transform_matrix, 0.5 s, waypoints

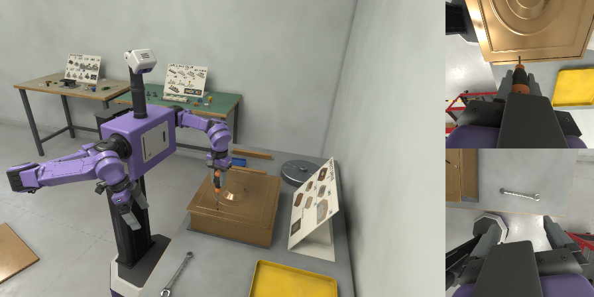R 377 -408 274, 34 16 -93, 42 -91 0, 94. L 511 -85 263, 1 -1 -100, 100 -8 1, 30. Base. Camera 942 -961 941, -38 80 -47, 89 45 3
right matrix: 0.841 0.423 0.339 0.377 0.392 -0.906 0.158 -0.408 0.374 0.000 -0.928 0.274; gripper: 0.094
left matrix: 0.078 0.997 0.008 0.511 0.997 -0.078 -0.006 -0.085 -0.005 0.009 -1.000 0.263; gripper: 0.030
base: 0.000 0.000 0.000

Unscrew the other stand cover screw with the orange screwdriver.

right matrix: 0.841 0.423 0.339 0.377 0.392 -0.906 0.158 -0.407 0.374 0.000 -0.928 0.274
left matrix: -0.023 1.000 0.016 0.510 1.000 0.023 -0.006 -0.094 -0.007 0.016 -1.000 0.250; gripper: 0.000
